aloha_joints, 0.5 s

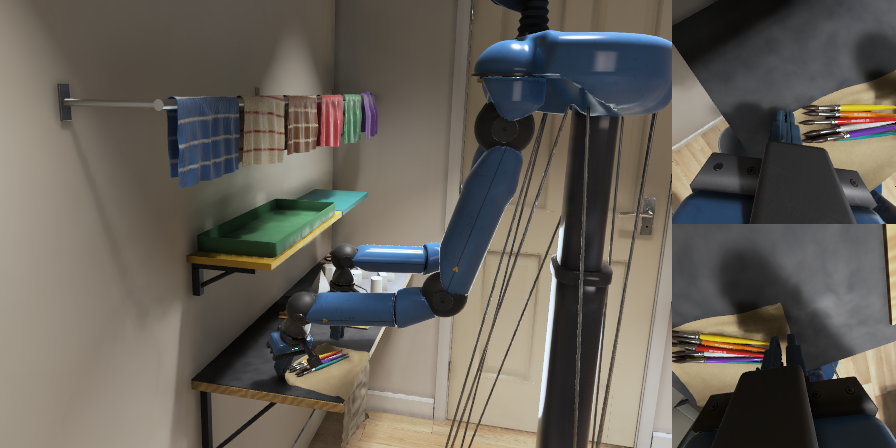R joints -21 8 85 -2 -89 37, 479 -72 805, 8 0 -100, -27 -96 -2, 11. L joints 0 9 75 23 -64 -50, 570 139 790, 36 -35 -86, -69 -72 0, 2. Torso joints 738. Base. Camera 106 1441 1468, 24 -95 -22, -97 -25 2
[0.000, 0.164, 1.314, 0.397, -1.111, -0.879, 0.02, -0.361, 0.143, 1.482, -0.031, -1.550, 0.637, 0.12, 0.738, 0.000, 0.000, 0.000]

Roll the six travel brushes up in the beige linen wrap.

[0.000, 0.164, 1.314, 0.397, -1.111, -0.880, 0.01, -0.353, 0.109, 1.517, -0.053, -1.413, 0.303, 0.20, 0.738, 0.000, 0.000, 0.000]
